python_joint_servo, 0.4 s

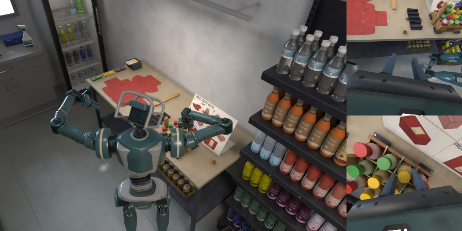R joints 117 74 -123 129 -99 74 63, 382 -304 967, 20 -3 -98, -13 -99 0, 42. L joints 103 67 -100 75 -44 74 -68, 534 350 1086, 24 -67 -70, -94 -34 1, 42. Torso joints 412. Base. Camera -1032 -109 2331, 76 -5 -65, -5 -100 3
right.servo_j([2.036, 1.287, -2.147, 2.249, -1.733, 1.300, 1.098])
right.gripper.move(0.042)
left.servo_j([1.795, 1.177, -1.745, 1.308, -0.768, 1.284, -1.187])
left.gripper.move(0.042)
torso.move(0.412)
base.move(0.000, 0.000, 0.000)

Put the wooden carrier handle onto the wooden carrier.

right.servo_j([2.092, 1.284, -2.089, 2.228, -1.632, 1.384, 1.024])
left.servo_j([1.794, 1.176, -1.745, 1.306, -0.768, 1.284, -1.188])
